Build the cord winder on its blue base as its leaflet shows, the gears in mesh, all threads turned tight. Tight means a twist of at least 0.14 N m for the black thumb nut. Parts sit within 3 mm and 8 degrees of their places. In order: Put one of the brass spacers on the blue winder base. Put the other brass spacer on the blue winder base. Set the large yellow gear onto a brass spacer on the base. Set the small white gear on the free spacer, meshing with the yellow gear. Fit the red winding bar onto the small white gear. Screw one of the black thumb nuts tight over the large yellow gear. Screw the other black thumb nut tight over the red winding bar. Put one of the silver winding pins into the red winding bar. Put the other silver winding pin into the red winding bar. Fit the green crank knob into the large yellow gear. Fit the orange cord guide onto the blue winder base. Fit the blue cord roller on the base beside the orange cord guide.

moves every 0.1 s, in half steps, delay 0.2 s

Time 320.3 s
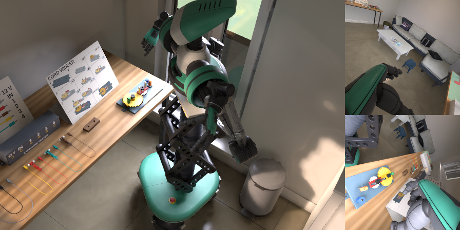C546 R491838715464593509475500403047t515505623i515589624m506543575r490540566l479539559e581815697 L535757480419553475462485591096t515512623i521394624m504394625r487393622l472396602e599805508

R510488547492510512500
R502502530494506511500
R498518513495502507500
hold
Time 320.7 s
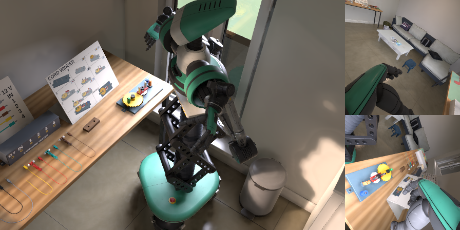C546 R492837722459591507471494404047t515505623i515589624m506543575r490540566l479539559e580816697 L535757480419553475462485591096t515512623i521394624m504394625r487393622l472396602e599805508

R498508498
hold
R500500500
hold
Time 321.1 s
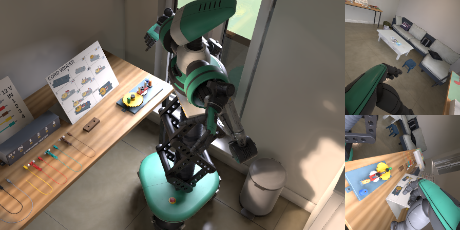C546 R491839722458590506471493405047t515505623i515589624m506543575r490540566l479539559e580817696 L535757480419553475462485591096t515512623i521394624m504394625r487393622l472396602e599805508

hold
hold
hold
hold
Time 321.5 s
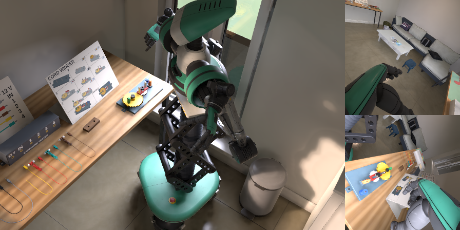C546 R491839722458590506471493405047t515505623i515589624m506543575r490540566l479539559e580817696 L535757480419553475462485591096t515512623i521394624m504394625r487393622l472396602e599805508

hold
hold
hold
hold
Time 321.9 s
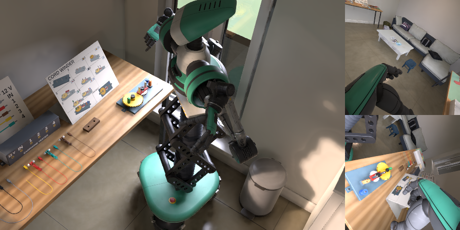C546 R491839722458590506471493405047t515505623i515589624m506543575r490540566l479539559e580817696 L535757480419553475462485591096t515512623i521394624m504394625r487393622l472396602e599805508

done
